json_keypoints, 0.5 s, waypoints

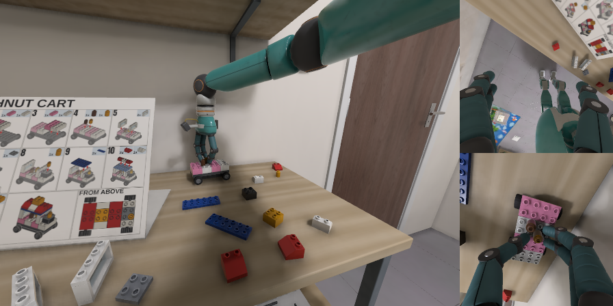R 596 -388 73, 4 0 -100, 100 -9 4, 20, tips 0 -19 145, 12 18 147, -12 19 147. L 456 220 342, 0 0 -100, 0 -100 0, 126, tips 0 75 145, 12 -74 147, -12 -74 147. Base. Head -46 15. Camera 170 -67 237, 67 -69 -27, -72 -70 0
{"right": {"points": [591.6, -387.2, 193.0, 576.3, -385.7, 72.3, 616.5, -389.4, 73.9], "thumb": [0.0, -19.0, 145.3], "index": [11.5, 18.1, 146.5], "middle": [-11.5, 18.8, 146.7]}, "left": {"points": [455.8, 220.6, 462.2, 456.4, 147.3, 342.3, 455.9, 293.4, 342.0], "thumb": [0.0, 75.1, 145.4], "index": [11.5, -74.0, 146.6], "middle": [-11.5, -74.1, 146.5]}, "base": [0.0, 0.0, 0.000], "head": [-0.801, 0.268]}

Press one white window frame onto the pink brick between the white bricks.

{"right": {"points": [554.1, -369.6, 242.0, 535.2, -367.8, 121.1, 582.7, -372.1, 123.1], "thumb": [0.0, -23.0, 145.3], "index": [11.5, 22.1, 146.5], "middle": [-11.5, 21.8, 146.9]}, "left": {"points": [455.7, 220.3, 461.9, 456.3, 147.1, 342.1, 455.8, 293.2, 341.8]}, "head": [-0.799, 0.269]}
